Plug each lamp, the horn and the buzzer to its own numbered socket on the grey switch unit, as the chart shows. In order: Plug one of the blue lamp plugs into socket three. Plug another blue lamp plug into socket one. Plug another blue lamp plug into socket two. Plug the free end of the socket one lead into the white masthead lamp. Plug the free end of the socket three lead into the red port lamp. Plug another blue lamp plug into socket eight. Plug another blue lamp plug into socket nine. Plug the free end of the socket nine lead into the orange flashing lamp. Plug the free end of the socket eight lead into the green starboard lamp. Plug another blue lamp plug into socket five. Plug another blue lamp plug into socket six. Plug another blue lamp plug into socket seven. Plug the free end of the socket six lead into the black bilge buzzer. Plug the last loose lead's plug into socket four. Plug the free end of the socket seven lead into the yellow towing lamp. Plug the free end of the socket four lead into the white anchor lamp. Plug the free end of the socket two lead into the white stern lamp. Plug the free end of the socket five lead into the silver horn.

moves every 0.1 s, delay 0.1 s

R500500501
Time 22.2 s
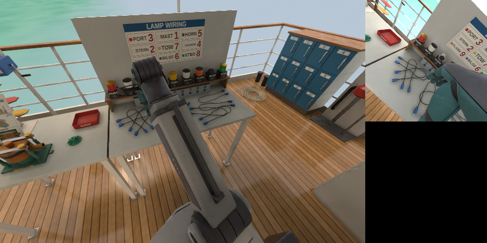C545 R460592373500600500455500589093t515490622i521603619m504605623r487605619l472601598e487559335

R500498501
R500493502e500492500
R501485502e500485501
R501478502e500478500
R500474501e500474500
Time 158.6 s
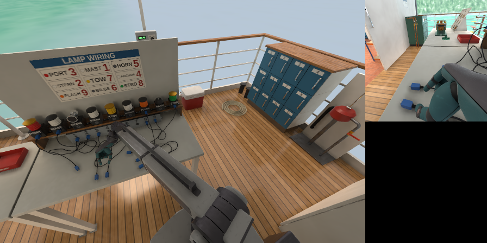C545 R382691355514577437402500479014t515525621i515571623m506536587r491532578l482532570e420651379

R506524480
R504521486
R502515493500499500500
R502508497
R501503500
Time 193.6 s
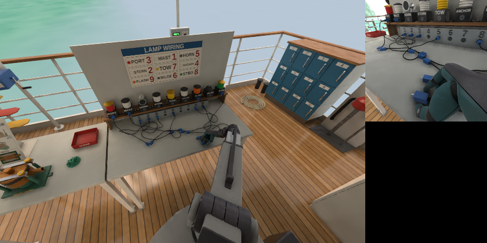C545 R541703407447576464444500583014t515525622i515570623m507536586r491531578l482532570e576660381

Rt500502500i500495500
Rt500505500i501492499
Rt500505500
Rt500505500
Rt500505500i499500500
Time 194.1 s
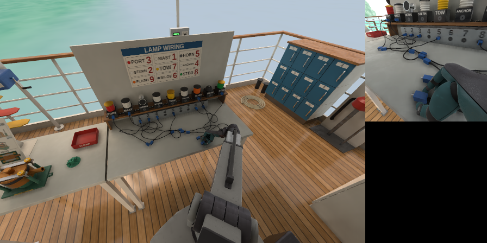C545 R541703407447576463443500582006t515529622i516563622m507536586r491531578l482532570e576660382

Rt500504500i500501500
Rt500505500
Rt499505500i500499500
Ri500501500
Rt500501499i500504500
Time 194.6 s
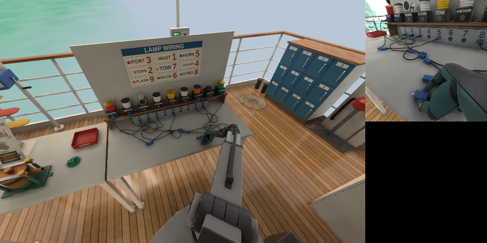C545 R541703407447576463443500582000t515535622i516564622m507536586r491531578l482532570e576660382

Rt502514494i502489497m500500498r500499497l501500499
Rt504527486i504474491m500498496r500499496l501499496
Rt506537478i507461483m500498496l502499496
Rm500498496r500499496l502499496
R499499501t505535479m500498496r500499496l502500496
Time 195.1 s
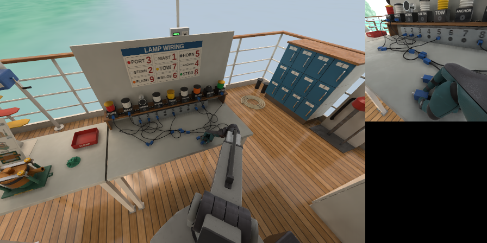C545 R541703407447576463443500582000t516539621i516563622m507534583r492531575l483531566e576660382

R498493502m500498496r500499496l501499496
R497484505500502500500m500499496r500499496l501499496
R492475514500508500500m500499496r500499496l500499496
R487471522500515500500m500499496r500499496
R483472528500522499500m500499496r500499496l500500498
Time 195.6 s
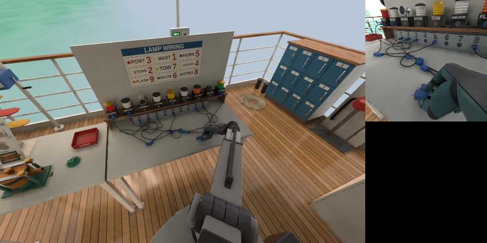C545 R538695411444577468450500587000t515539621i516563622m506533578r492529570l484530560e574654382

R481477530501528499500m500499496r500499496l500501498
R480482531501531500500m500499496r500500496
R479486531501532500500m500499496l500501499
R479490531501533500500
R479493531501533499500m500500497r500500497
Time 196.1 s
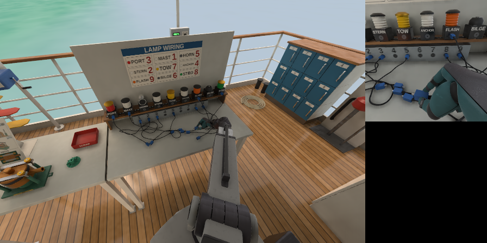C545 R528684428436577499499501600000t515539621i516563622m507532573r492528566l483531557e559644377

R479496530500533499500
R478499530501533499500
R478501528501531499500
R478503527501528499500
R479506527501527500500
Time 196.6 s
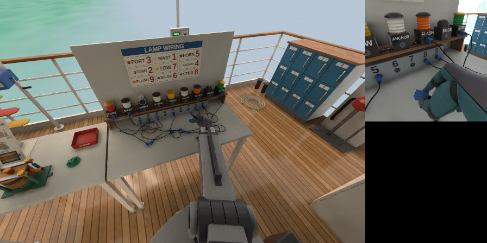C545 R518683444446578533553501584000t515539621i516563622m507532571r492528564l483531557e534642377

R479509528501527500500
R478511530501527499500
R478515533501528499500
R478517535501527499500
R481517533500520499500
